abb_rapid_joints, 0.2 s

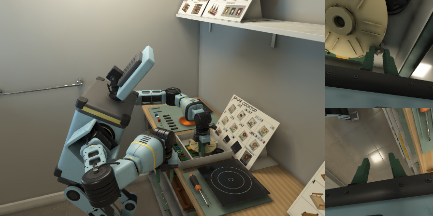R joints 149 73 -112 135 -76 90 -32, 351 -306 152, 0 1 -100, 100 4 0, 44. L joints 115 14 -94 79 90 -86 83, 546 35 51, -1 0 -100, 31 -95 0, 20. Torso joints 411. Base. Camera 395 -1115 855, -5 91 -42, 100 3 -4
T_ROB_R: MoveAbsJ [149.0,72.6,-111.8,134.7,-76.0,89.8,-32.0], vmax, fine, tool0;
T_ROB_R: g_MoveTo 43.6;
T_ROB_L: MoveAbsJ [115.0,13.5,-94.0,78.7,90.2,-85.9,83.5], vmax, fine, tool0;
T_ROB_L: g_MoveTo 19.8;
Set_torso [410.5];
Set_base [0.0,0.0,0.0];

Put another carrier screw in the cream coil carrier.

T_ROB_R: MoveAbsJ [149.0,72.6,-111.8,134.8,-76.0,89.8,-32.0], vmax, fine, tool0;
T_ROB_L: MoveAbsJ [116.6,14.1,-92.7,79.7,91.4,-87.8,83.8], vmax, fine, tool0;
Set_base [0.0,0.1,0.0];
